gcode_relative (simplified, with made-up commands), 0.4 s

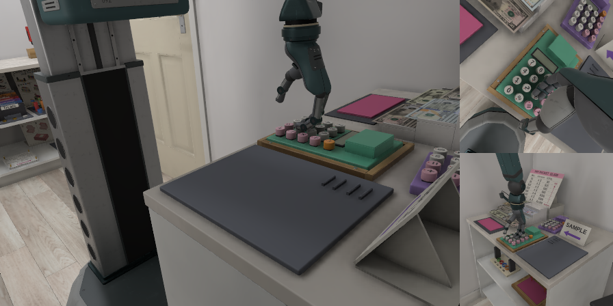R 475 167 843, -59 2 -81, 81 -2 -59, 54, tips 15 12 125, 21 81 125, 4 81 125. Camera 880 -347 1041, -70 59 -40, 67 74 -7

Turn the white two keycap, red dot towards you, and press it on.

G91 G1 X2.1 Y25.0 Z10.1 A0.2 B0.3 C-12.4 S57.0
M100 (index) -1.1 -4.4 -0.1
M100 (middle) 0.0 -1.8 0.0
